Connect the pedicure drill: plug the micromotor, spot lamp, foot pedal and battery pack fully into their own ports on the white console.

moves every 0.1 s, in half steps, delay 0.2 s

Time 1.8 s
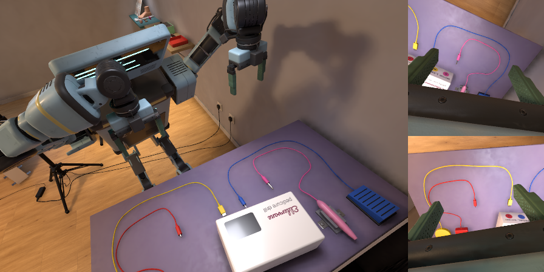C544 R443598354500600500581500558110e373565327 L526585397499600500582501558110e516554470

hold
B502501505
B506504517
B511509534
B515513549
B518516560
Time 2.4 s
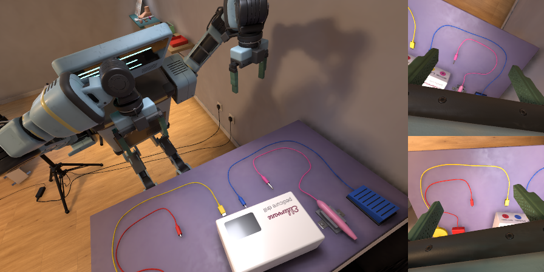C544 R450598356500600500578500562110e382565326 L531585402499600500579500562110e517554475

B521518566
B521518568
B520517564
B517515555
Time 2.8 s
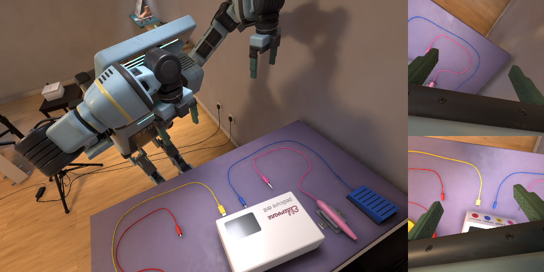C544 R478598367500600500565500576110e416565324 L548585428499600500565501576110e521554496

B513511542
B508507527
hold
hold
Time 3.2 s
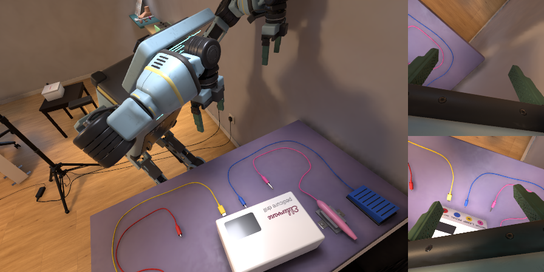C544 R496598378500600500554500584110e440565327 L558585448499600499555501584110e521554512

hold
hold
hold
hold
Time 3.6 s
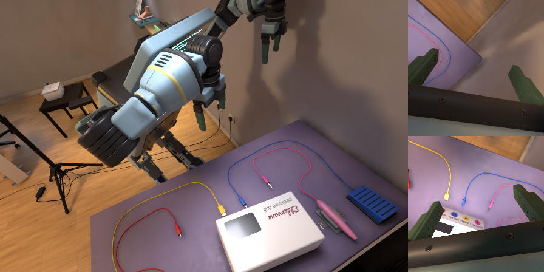C544 R495598378500600500554500584110e440565327 L557585448499600500555501584110e521554512

hold
R502504499500500500460
R515520493499506498460
R531540486496512498460
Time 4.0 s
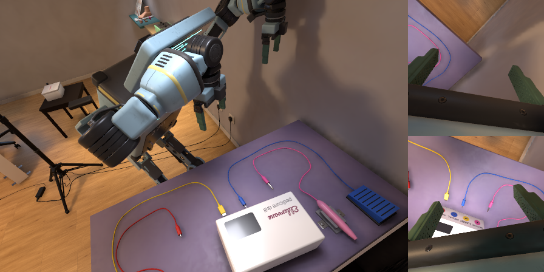C544 R495598378500600500554500584109e440565327 L557585448499600500555501584110e521554512

R544560480496516498460
R554574476495518496460
R557578474494520494472
R557578474494520494500e524528504
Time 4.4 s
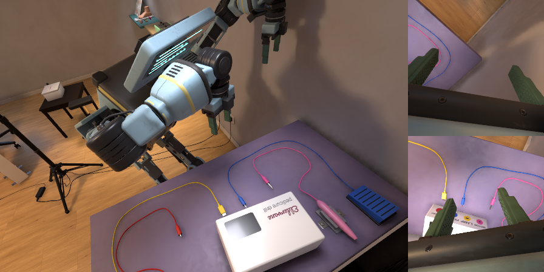C544 R504610374502600497563501577051e445571326 L557585448499600500555501584110e521554512

R557578474495520496500e525530506
R557576474495520496500e526532508
R559576473494522494500
R558578471494522494500
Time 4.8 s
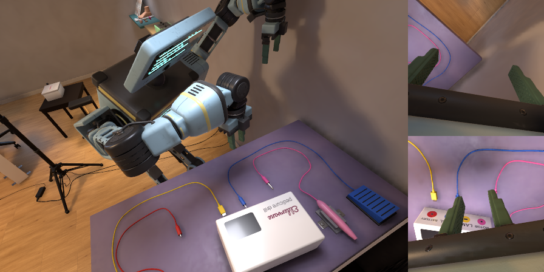C544 R515625369504600494573502568038e449576327 L557585448499600500555501584110e521554512

R556578472494520494500
R557578474494520494500
R555576475494520494500
R551572476495520496500
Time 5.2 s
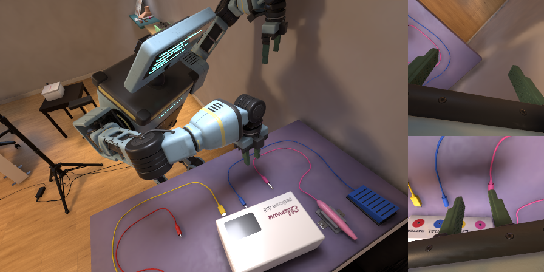C544 R529644362506599488584501554038e458587332 L557585448499600500555501584110e521554512

R542558481497516495500
R532540487497510495500
R516520492
R505508497499502498500
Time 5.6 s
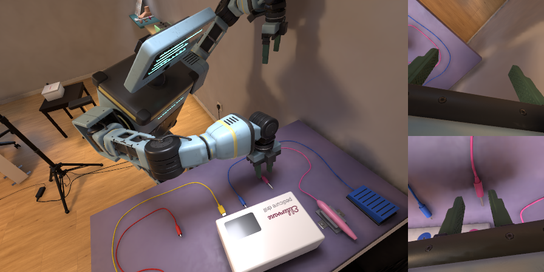C544 R538656358507599485590500545038e462593335 L557585448499600500555501584110e521554512

hold
hold
R500514500
R500530500500498500500
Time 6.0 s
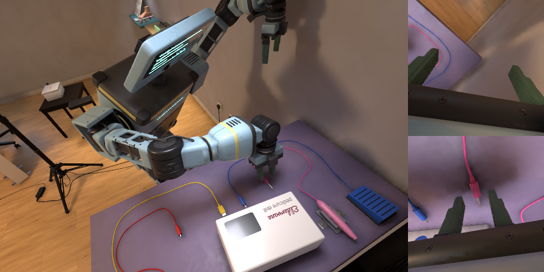C544 R539658358508598484590500543038e464595337 L557585448499600500555501584110e521554512

R498536501501498502500
R498532501
R500520500
hold
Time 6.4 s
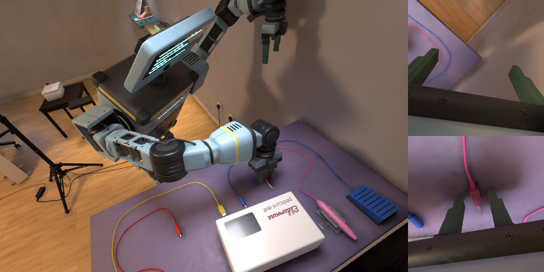C544 R539664358507599485590500544038e464599336 L557585448499600500555501584110e521554512

hold
hold
R500500500500500500462
hold
hold
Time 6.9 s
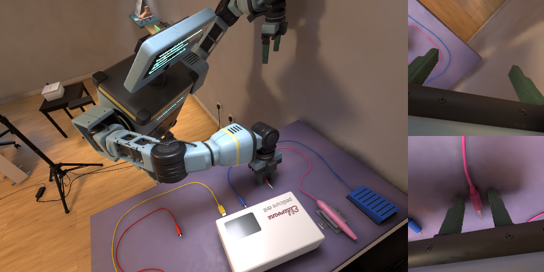C544 R539665358507599485590500544034e464599336 L557585448499600500555501584110e521554512

hold
hold
hold
R499488498
R499470494
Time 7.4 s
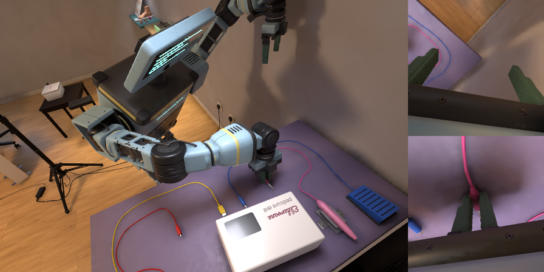C544 R539665358507599485590500544012e464599336 L557585448499600500555501584110e521554512

R498456485500502500500
R495456473500508500500
R492470465500516500500e486478490
R493486458500520500500
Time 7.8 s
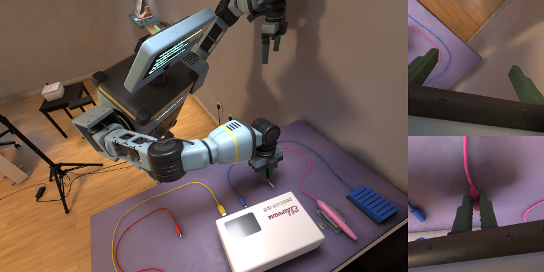C544 R538657354507599484591500542012e462595335 L557585448499600500555501584110e521554512

R495502458500516500500
R501516464
R506514475500502500500
hold
